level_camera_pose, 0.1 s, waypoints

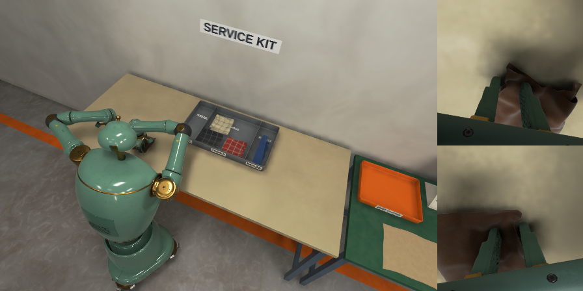R -396 1272 956, 0 100 0, -23 0 -97, 26. L -558 1272 1022, 6 100 -4, 24 2 97, 26. Base. Camera 1287, 5 78 62, 100 -7 0
R401818489500600500477500403026 L361818505506600496524502597026 B500500500

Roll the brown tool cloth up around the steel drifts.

R401819489498600500477500403024 L360819505505600496524503597024
